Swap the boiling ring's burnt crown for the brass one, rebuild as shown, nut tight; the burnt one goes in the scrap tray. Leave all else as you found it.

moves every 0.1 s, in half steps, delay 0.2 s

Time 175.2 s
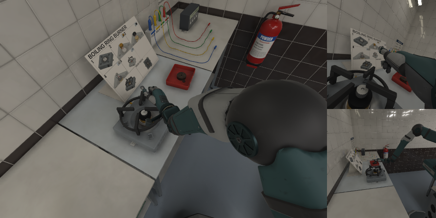C554 R479642361450577539499455589000t564595580i523561591m505563596e529541273

hold
R496518499 B500500500
R492536501500498500500
R492550501
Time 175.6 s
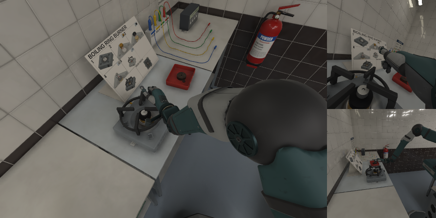C554 R478642361450577539499455589000t564595580i523561591m505563596e528541273

R496554499
R498552498
R500544498500500500500
R500532498
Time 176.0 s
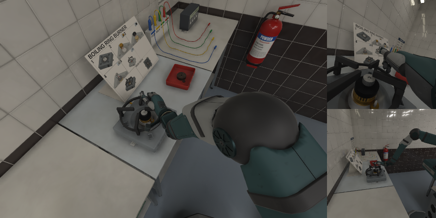C554 R477653361450578538498455589000t564595580i523561591m505563596e526549275

R500522498
hold
R502502498
hold
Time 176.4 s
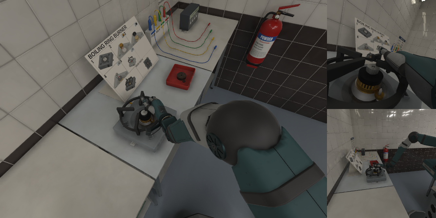C554 R476659360450578538498455589000t564595580i523561591m505563596e526555277

hold
R500500500
hold
R498500500
R496500499
hold
R498500500500500500500
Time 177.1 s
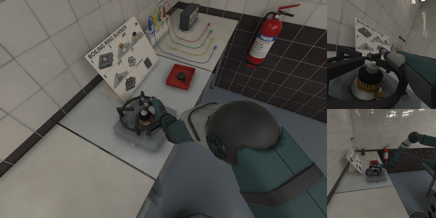C554 R477659360450578538498455589000t564595580i523561591m505563596e526556277

hold
hold
Ri500494490m500493489
hold
Ri500494490m500494489
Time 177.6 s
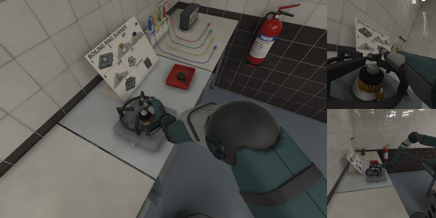C554 R476659360450578538498455589000t564595580i523561591m505562596e525556277

Ri501494489m500493488
Ri500494489m500493488
Ri500499499m500494488
Ri500500499m501500500
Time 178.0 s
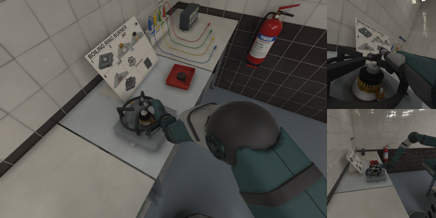C554 R476659361450578538498455589000t564595580i522553578m505553580e525556277

Rt498501500i500500498m500500499
Rt497502500m500500497
Rt495503499i500499495m499500496
Rt495503499i500499494m500500495
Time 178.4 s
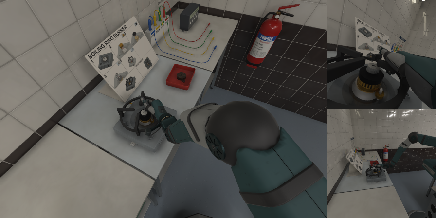C554 R476659361450578538498455589000t564596580i522551577m505550575e525556277

R501498496m500500495
Rt496501499i500498494m500500494
Ri500499494m500500494
Rt497501499i500499494m500501495
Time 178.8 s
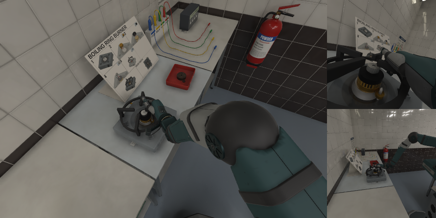C554 R476660361450578538498455589000t559599579i522550576m505550568e525556277

Rt498501500i500499494m500501495
Rt498501500m500501495
Ri500499494m500501495
Ri501499494m500502495
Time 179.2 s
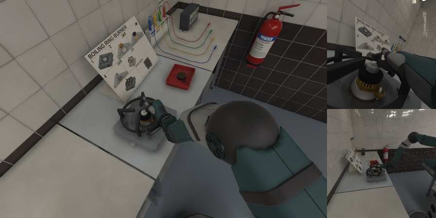C554 R477660361451578538498455589000t555600578i522548575m505550563e526556277

R497490495i501499493m500502495
R497478495m500502494
R494458497501500504500i500500493
R494436497i500500493m500502494
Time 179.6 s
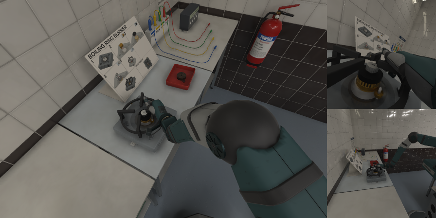C554 R477659361451578538497455589000t554600578i522546574m505548560e526556277

R508428487i501501492
R532426471498504502500i501502491m500502494
R556446451498506502500i501502491
R573474434498508502500i501500494
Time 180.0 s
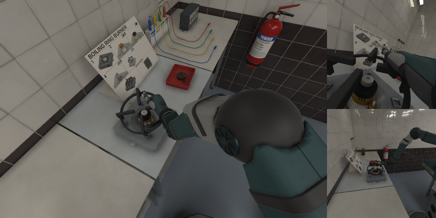C554 R479648360450577539498454589000t554600578i521542573m505547557e527547275

R577506433498508502500i500501494
R574512440496508499500
R546510462498506500500i500501495
Ri501502495
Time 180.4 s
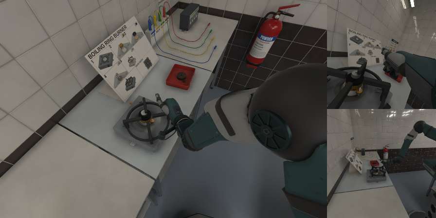C554 R494643348452577542504454589000t554600578i523545562m505546554e533535272

R503506496498500500500
Ri500503497
Ri500503498
R500498498i500502496m500503495
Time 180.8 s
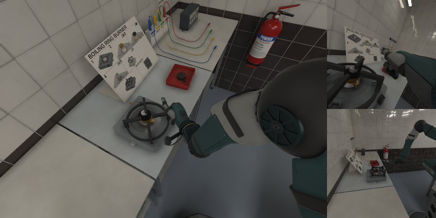C554 R498644345453577542505455589000t554600578i523546556m505546554e534534272

R503488496496500501500t501499500i500499501m500500501
R503474492491502502500t505498501i499501522m500500524
R510474477491502502500t508496502i500522544m500519549
R518486459t508497502i500527542m500533552
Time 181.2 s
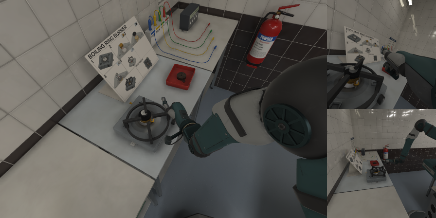C554 R498642344452578541506456590000t555600578i523545556m505544553e535532271

R522498449t506497501
R522500447i500514509
R522500445500500500500i500508503m500509503
R522500445
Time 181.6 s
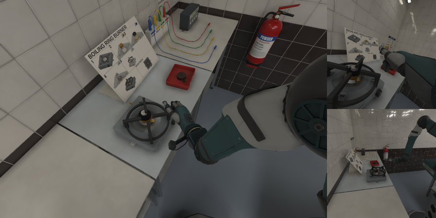C554 R502639336452579539507459591000t563596580i523570601m505573607e536527268

R521500453
R515502462
R509500475
R504500489
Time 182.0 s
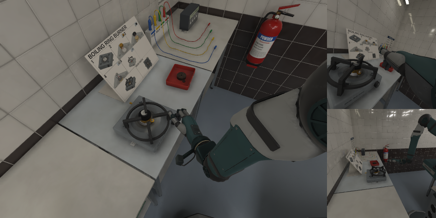C554 R507639325453579540508459591000t564595580i523576603m505579609e537524266

hold
hold
hold
B504500504
B513500513
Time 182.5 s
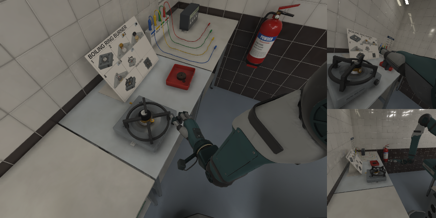C554 R507639323453579539508459591000t564595580i523576603m505579609e537524266

B525501526
R502502502 B537501537
B548502546
R500500502 B556503554
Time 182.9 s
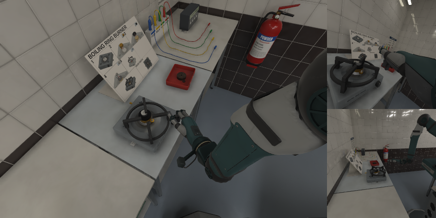C554 R505639325450579537503459591000t564595580i523576603m505579609e538524269

B562503562
B565504564
R498500499 B567504567
B566504566
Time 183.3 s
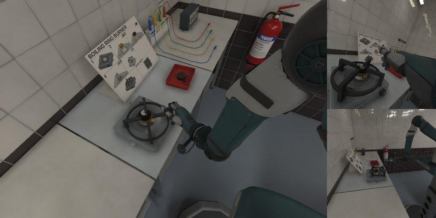C554 R499639335445579528488459590000t564595580i523576603m505579609e541524283

B562504562
B557503556
B549502547
B539502539
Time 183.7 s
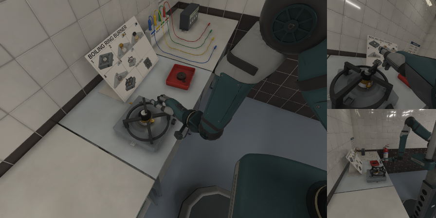C554 R490639343441579517470459586000t564595580i523576603m505579609e540524301

R501500498 B528501529
R500498497 B516501515
R503498500
hold
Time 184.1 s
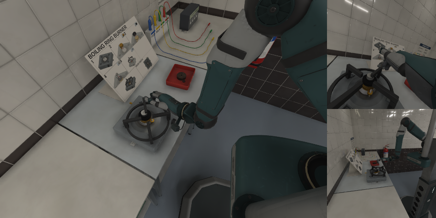C554 R484640347439579511462459583000t564595580i523576603m505579609e539524312

R501500498500500500500
hold
hold
hold
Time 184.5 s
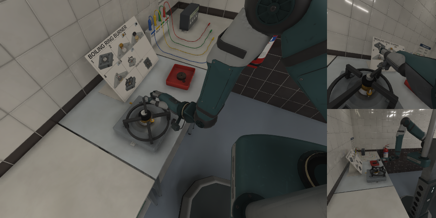C554 R485639347439579511462459583000t564595580i523576603m505579609e539524313

hold
R502520501
R502544504
R500564503
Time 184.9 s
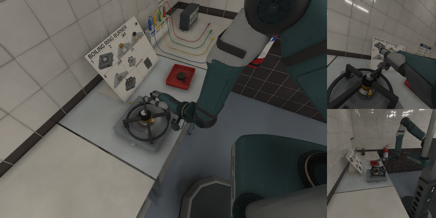C554 R485640347439579511462459583000t564595580i523576603m505579609e539524313

R502570501500500500500
R502566501
R503556503
R504540498
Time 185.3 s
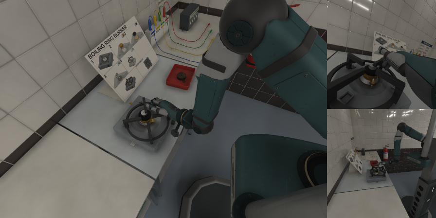C554 R485653348439579511462459583000t564595580i523576603m505579609e533535317

R504526495
R501512496
hold
hold
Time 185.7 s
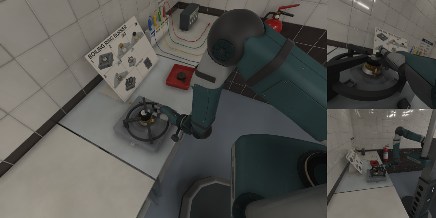C554 R485661347439579511462459583000t564595580i523576603m505579609e530544320

hold
hold
Ri500488492m500487491
hold
Ri500489492m500488491
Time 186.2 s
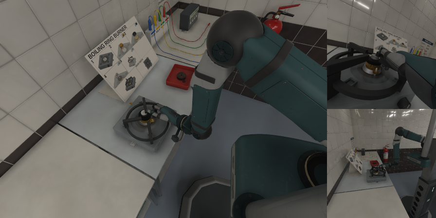C554 R485661347439579511462459583000t564595580i523576603m505579609e530544320

Ri500491490m500490490
Ri500492490m500491489
Ri500493490m500492489
Ri500494490m500494489
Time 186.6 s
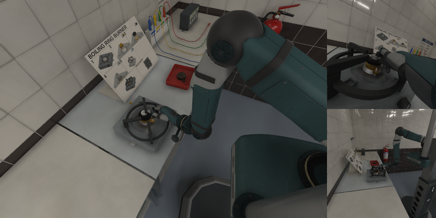C554 R485661347439579511462459583000t564595580i523560590m505562596e530544320

Ri500501502m500494488
Rm500494488
Rm500494488
Ri500499499m500500499
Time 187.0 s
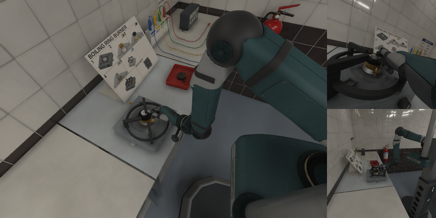C554 R485661347440579511462459583000t564595580i522555585m505554581e530545320

Rt498501500i500499498m500500499
Rt496502499i500498497m500500499
Rt494503499i500498497m500500498
Rt494503499i500498497m500500498
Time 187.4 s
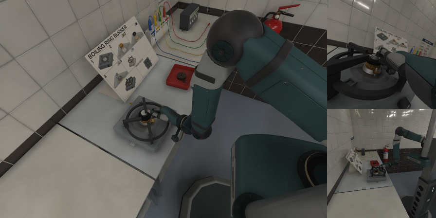C554 R485661347439579511462459583000t564596580i523556586m505551576e530544320

Rt495502499i499498497m500500497
Rt496502499i500498497
Ri500498497m500500497
Rt498501499i500498497m500500497
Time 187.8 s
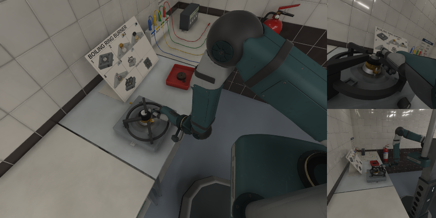C554 R485661347439579511462459583000t557599579i522554584m505551573e530544320

Ri500498497m500500497
Ri500498496m500500497
hold
Ri500498495m500500497
Ri500498495m500500496
Ri500498494
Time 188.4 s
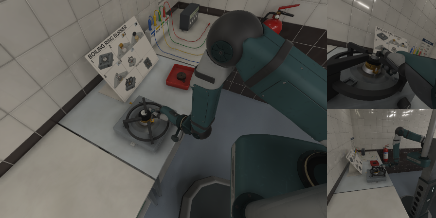C554 R485661348440579511461459583000t554600577i522551581m505550571e530545320

R500496497i500498494m500500495
R500486497500500503500i500498494
R500476497i500498493m500500494
R498470499505498504500m500501494
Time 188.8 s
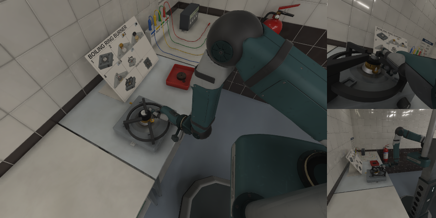C554 R485661348440579511462459583000t554600577i522549578m505549569e530545320

R493470505507498504500i500499493m500501494
R487478518506500502500i500499493m500501494
R480486533502502501500i501499493m500501494
R481488539500504503500i501499493m500501493
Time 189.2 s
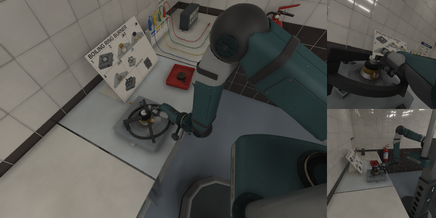C554 R484656349439578514461455581000t554600577i522546576m505546566e531542320

R482488537i501499492
R483492533497504503500m500502493
R485494527i500500492
R493494515499502502500i500500492m501502493
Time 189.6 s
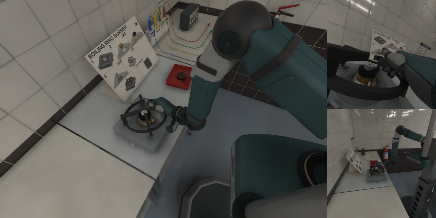C554 R480655357439578516463454581000t554600577i522543574m505544564e533541321

hold
Rm501503493
Ri501500492m500503493
R500494497497500503500
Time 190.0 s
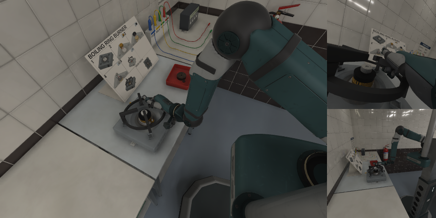C554 R479656361439578517464455582000t554600577i522541572m505543563e533542322

Rm500503493
R500492497499500504500i500501492m500503493
R502488501503500505500i500501492
R502486507508500509500m500503493
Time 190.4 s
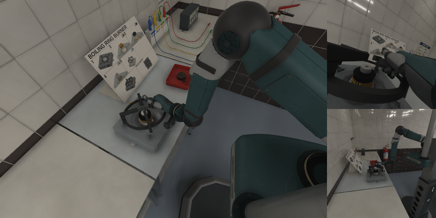C554 R479655361439577517465455582000t554600577i522540571m505542563e533542322

R502488510509500511500i501501492m501503493
R504492511512500510500i501501492m501504493
R504494511512500510500m501504493
R504494511511502512500i500501492m500504493
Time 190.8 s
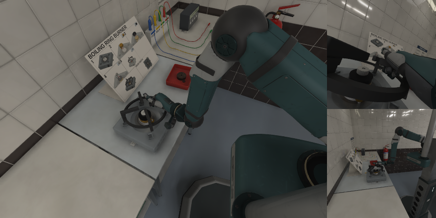C554 R479654363436573522467447578000t554600577i522539569m505541562e533544323

R505494510509502511500
R503494505i500501492m500504493
R502494501502500504500m501504493
R501494498i501502492
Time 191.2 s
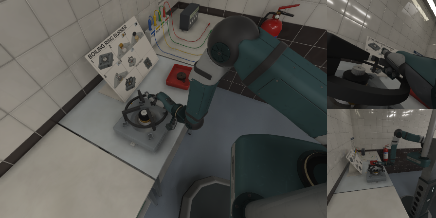C554 R479654366432567530471438573000t554600577i521537567m504541561e533549325

Ri501502492m501504492
Rt503499501
Rt506498502
Rt508496502
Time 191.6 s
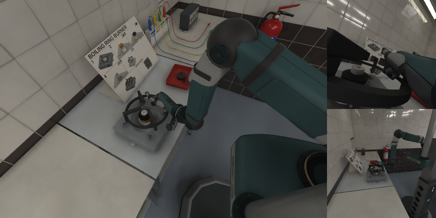C554 R479654367431566531472437572000t555600577i522536566m505540560e533550326

R501494496t507496501
hold
R501492496496500499500
hold
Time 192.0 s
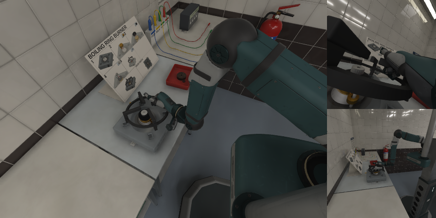C554 R479654367431566531472437572000t563596579i522536565m505539559e533550326

R501494496496500502500
R501492496
R497478497499498502500t499501500
R493464499500498503500
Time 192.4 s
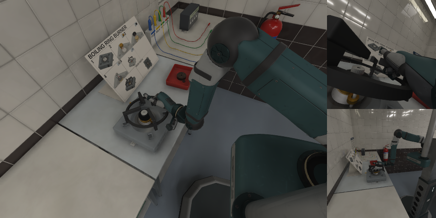C554 R479653366431566530472438573000t564595579i522536565m505539559e533550326

R483464501505498504500
R473470504510496506500
R468474507512496508500
R469476505511496509500
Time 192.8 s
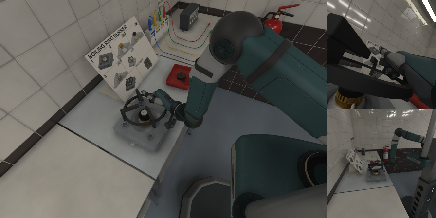C554 R477648367430564532472434570000t564596579i522535565m505539559e533547325

R473478504509496508500t501500500
R479482503508498506500
R487486502
R497490500499500502500
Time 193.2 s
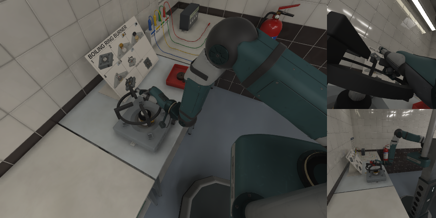C554 R470644369427557536473426562000t564596579i522535565m505539559e531549324

hold
hold
hold
R503496497
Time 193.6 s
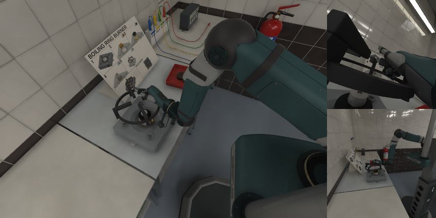C554 R469643369426556537473425560000t565596579i522535564m505539559e531549324

B496500495
R501494496 B485500483
B469501469
R504492495 B455501460
B447501455
